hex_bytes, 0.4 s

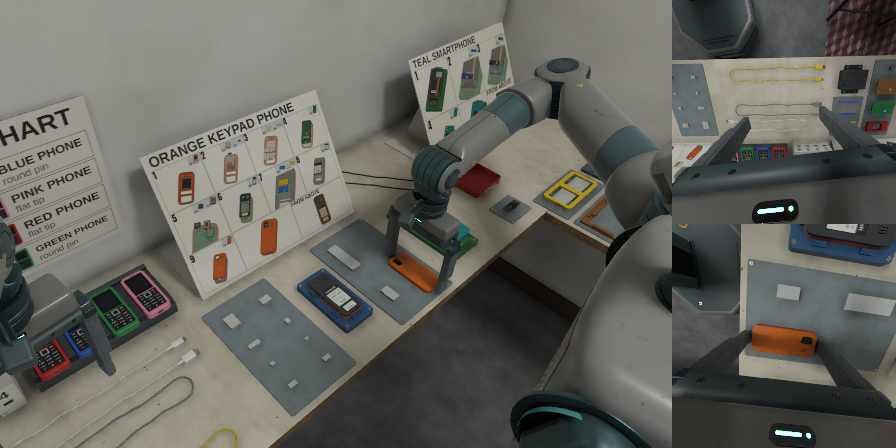R 204 798 750, 0 100 0, -69 0 73, 127. L -313 590 315, 0 100 0, -63 0 -78, 128. Base. Camera 1616, 3 67 74, 100 -4 0

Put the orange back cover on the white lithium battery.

8008008008008008001F7800800800800800800000800800800
